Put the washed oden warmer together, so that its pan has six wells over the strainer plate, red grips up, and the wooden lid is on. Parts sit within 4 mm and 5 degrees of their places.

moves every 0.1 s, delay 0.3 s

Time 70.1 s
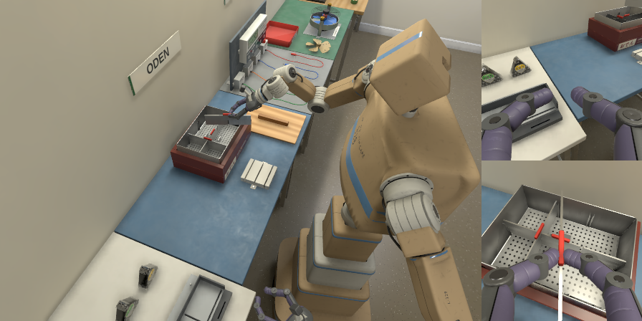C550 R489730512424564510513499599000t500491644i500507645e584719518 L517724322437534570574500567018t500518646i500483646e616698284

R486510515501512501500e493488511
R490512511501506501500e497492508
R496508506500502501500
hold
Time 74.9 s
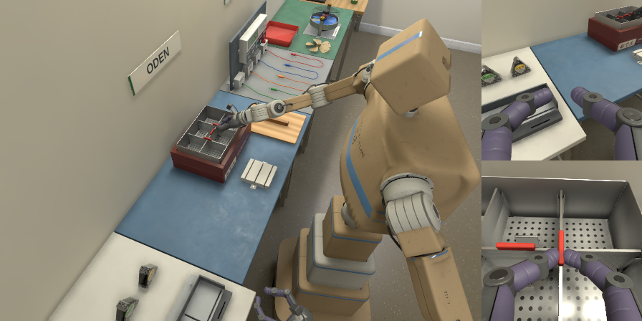C550 R478757521427560532540500592000t500491644i500507645e585717524 L517724322437534570574500567018t500518646i500483646e616698285

Rt500511494i500481490
R501498500t500499500i500500501
Rt500498500i500502500
Rt500497500i500504500
R501491501i500503500
R501480501t500500499i500501500
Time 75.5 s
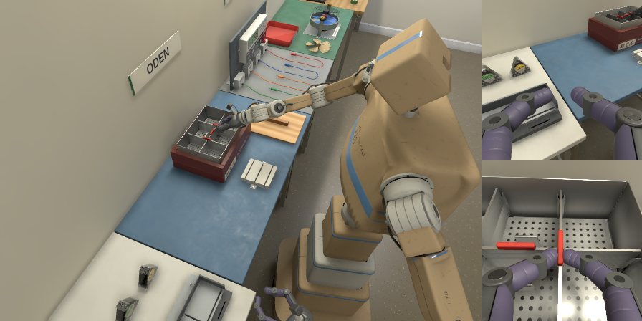C550 R477757521427560532540500592002t500489645i500508645e585717523 L517724322437534570574500567018t500518646i500483646e616698285

R506475504t500487501i500514501e504502501
R514476508t500484501i500518501e510504504
R525481514t500485502i500517501e521505511
R537488521e532507516
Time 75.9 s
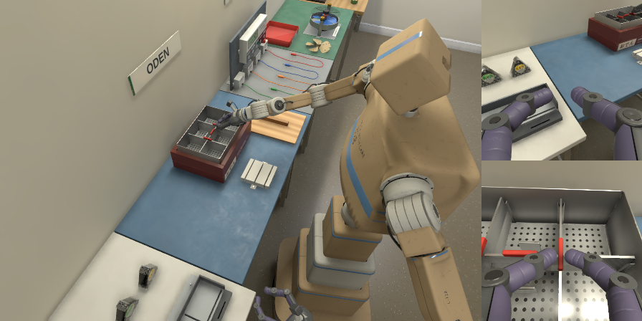C550 R478750521427560532540500592011t500485644i500513645e586717524 L517724322437534570574500567018t500518646i500483646e616698285

R545494524
R547498525e547511508
R547502526500499500500t500499500i500501500e549509505
R547505526e549502509
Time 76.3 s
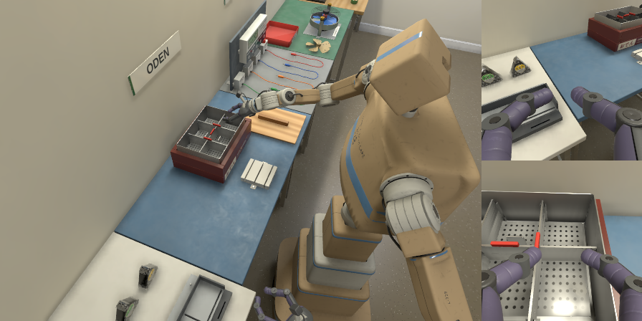C550 R492745529427560532540500592042t500470646i500529646e599720530 L517724322437534570574500567018t500518646i500483646e617698284

R548508526500500500500e550494513
R546510525e549488514
R545512525
R544514524500500500500
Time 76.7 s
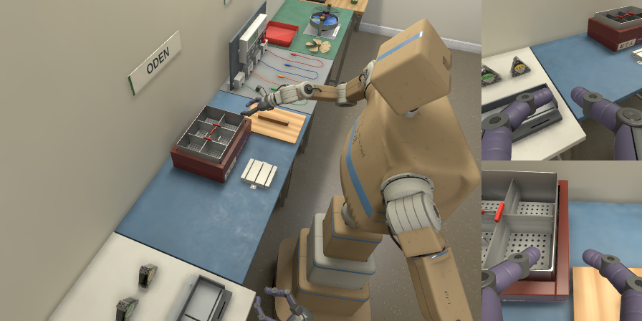C550 R513747540426560531539500592043t500469646i500529646e621721534 L517724322437534570574500567018t500518646i500483646e616698284

R544517524
R542520523500500501500
R539525521
R534529517e526495489
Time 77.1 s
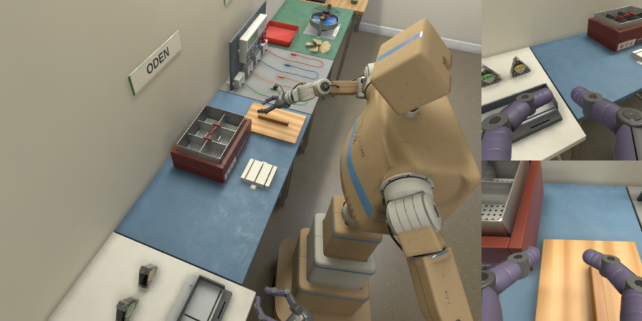C550 R529752548426560531538500592044t500469646i500529646e637715537 L517724322437534570574500567018t500518646i500483646e616698284

R525530512501500500500e516499490
R513524507e505505491
R505516503
R501506501
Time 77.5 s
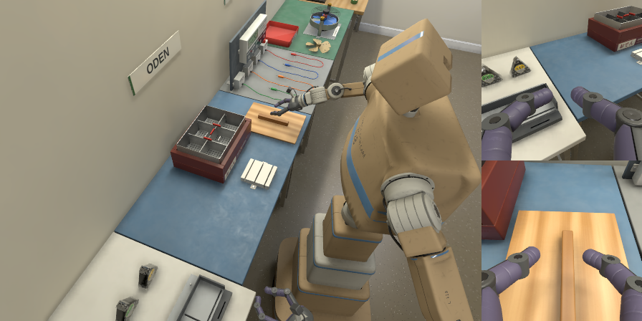C550 R545763557425559530538501593044t500469646i500530646e653711534 L517724322437534570574500567018t500518646i500483646e616698284

hold
hold
hold
hold
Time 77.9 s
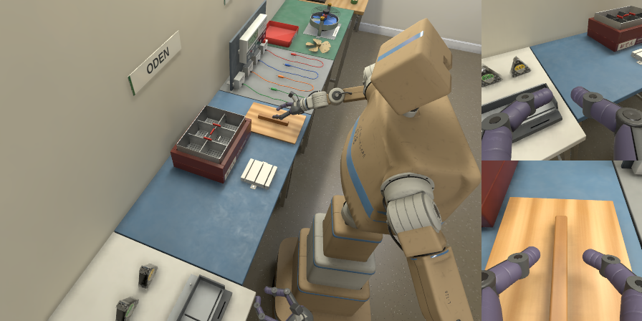C550 R547769558425559531538500592044t500469646i500530646e654712531 L517724322437534570574500567018t500518646i500483646e616698284

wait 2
R500499499
hold
R501499500
hold
R500501501t500506500i500495500
R497509502
R495516503
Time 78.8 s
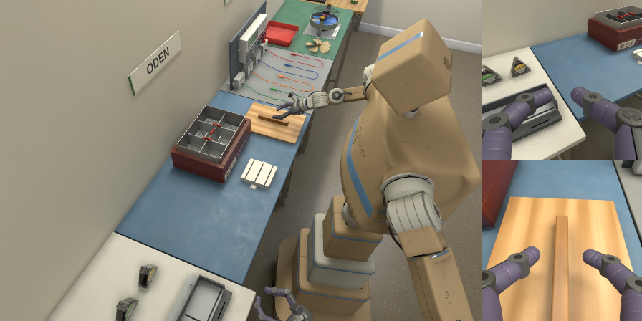C550 R547769558425559531538500592044t500469646i500530646e654713531 L517724322437534570574500567018t500518646i500483646e616698284

R496518503t500504499i500495499
R499518501t500509497i500487496
R501514501t500499500i500499500
R501510500t500505501i500497501
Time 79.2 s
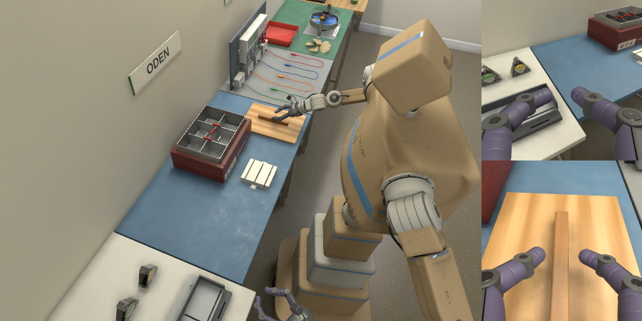C550 R545774558425559531538500593033t500475646i500525646e652715530 L517724322437534570574500567018t500518646i500483646e616698284

R501507500t500502501i500501502
R501504500t500508498i500489497
Rt500505500i500496500
Rt500499501i500497501
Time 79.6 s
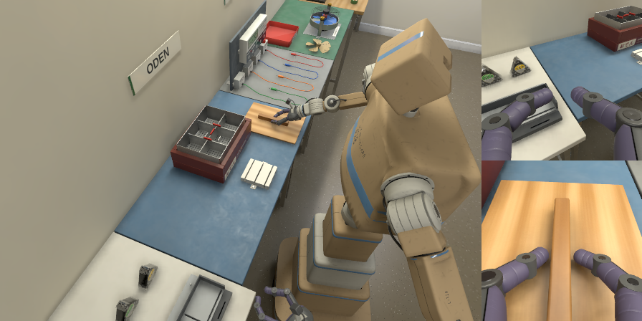C550 R545780558425559531538500593024t500480646i500520646e650718528 L517724322437534570574500567018t500518646i500483646e616698284

Rt500508497i500490497
Rt500519490i500473486
R500499501t500529483i500461474
Ri500462475
Rt500528485i500462476
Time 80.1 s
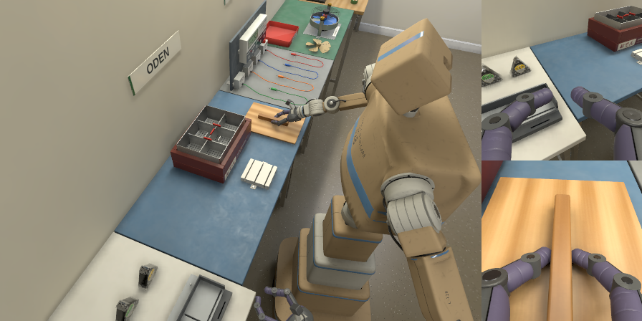C550 R545781558425559531538500592016t500483646i500515646e649719527 L517724322437534570574500567018t500518646i500483646e616698284

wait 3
R501484501
R500468501
R498455503e508478519
R496446506e505473525
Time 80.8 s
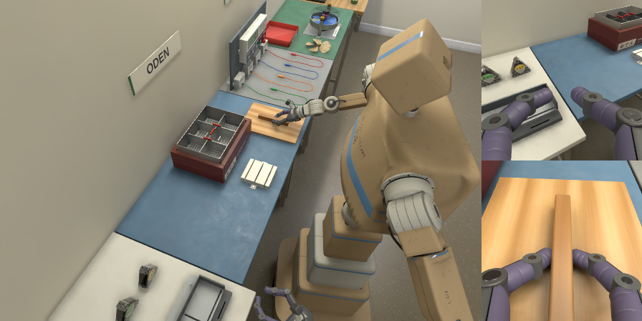C550 R545781559425559531538500592013t500485645i500515645e649719527 L517724322437534570574500567018t500518646i500483646e616698284

R492443508e499472527
R487445508500498501500e492471528
R482451506500493501500
R479459502500488500500
